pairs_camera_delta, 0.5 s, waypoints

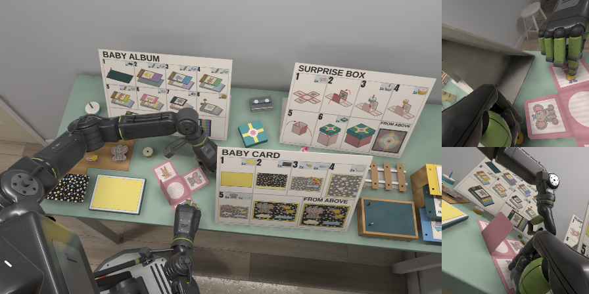R -119 203 1157, -1 -11 99, 12 -99 -11, 0, tips 22 44 80, 17 48 125, 6 44 75, -10 40 66, -22 38 59. L -49 75 1196, -11 38 92, -76 -63 17, 0, tips 21 -44 80, 17 -48 125, 6 -44 74, -10 -40 66, -22 -39 59. Base. Camera 1147, 0 -42 -91

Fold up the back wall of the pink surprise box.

R: position x=+1 y=+3 z=+4 rotation rx=-0.5 ry=+0.0 rz=+0.1 thumb thumb_x=+0 thumb_y=+0 thumb_z=+0 index index_x=+0 index_y=-2 index_z=-1 middle middle_x=+0 middle_y=+0 middle_z=+1 ring ring_x=+0 ring_y=+0 ring_z=+0 little little_x=+0 little_y=+0 little_z=+0 | L: position x=+0 y=+7 z=+16 rotation rx=+0.0 ry=+0.1 rz=-0.1 thumb thumb_x=+0 thumb_y=+0 thumb_z=+1 index index_x=+0 index_y=+0 index_z=+0 middle middle_x=+0 middle_y=+0 middle_z=+0 ring ring_x=+0 ring_y=+0 ring_z=+0 little little_x=+0 little_y=+0 little_z=+0 | base forward=+0 left=+0 turn_left=+0.0
